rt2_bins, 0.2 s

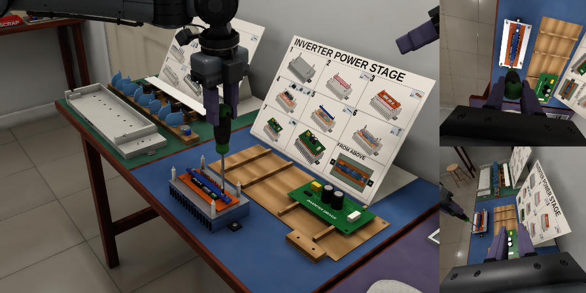R 462 -166 381, 12 76 -64, 99 -16 0, 22. L 231 64 248, 3 -1 -100, 99 -16 3, 32. Base. Camera -281 -431 601, 62 60 -51, 70 -72 -1

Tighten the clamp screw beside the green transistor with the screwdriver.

0 128 128 128 128 128 128 197 129 128 128 128 128 41 194 128 128 128
